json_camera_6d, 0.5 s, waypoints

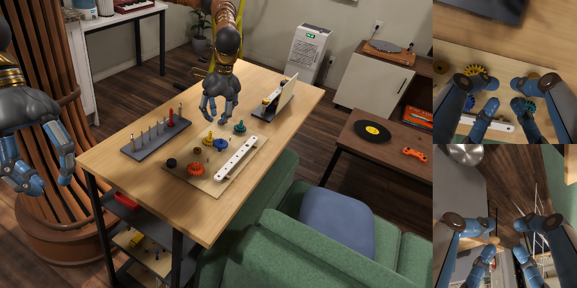R -321 68 575, 29 93 22, 90 -18 -40, 49, tips 0 -35 179, 34 0 179, 0 34 179, -34 0 179. L 4 -102 1090, -11 76 64, -46 -61 65, 32, tips 0 25 179, 26 0 179, 0 -26 179, -26 0 179. Camera 703, 11 -76 -64
{"right": {"position": [-0.321, 0.068, 0.575], "rotation": [0.331, -0.314, 0.890, 0.899, -0.181, -0.398], "gripper": 0.049, "thumb": [0.000, -0.035, 0.179], "index": [0.034, 0.000, 0.179], "middle": [0.000, 0.034, 0.179], "ring": [-0.034, 0.000, 0.179]}, "left": {"position": [0.004, -0.102, 1.090], "rotation": [-0.880, 0.225, -0.419, -0.463, -0.606, 0.647], "gripper": 0.032, "thumb": [0.000, 0.025, 0.179], "index": [0.026, 0.000, 0.179], "middle": [0.000, -0.026, 0.179], "ring": [-0.026, 0.000, 0.179]}}

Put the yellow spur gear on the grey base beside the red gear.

{"right": {"position": [-0.321, 0.070, 0.574], "rotation": [0.336, -0.319, 0.886, 0.898, -0.175, -0.403], "gripper": 0.048, "thumb": [0.000, -0.035, 0.179], "index": [0.034, 0.000, 0.179], "middle": [0.000, 0.034, 0.179], "ring": [-0.034, 0.000, 0.179]}, "left": {"position": [-0.018, -0.068, 1.044], "rotation": [-0.900, 0.195, -0.389, -0.421, -0.618, 0.664], "gripper": 0.032, "thumb": [0.000, 0.026, 0.179], "index": [0.026, 0.000, 0.179], "middle": [0.000, -0.025, 0.179], "ring": [-0.026, 0.000, 0.179]}}
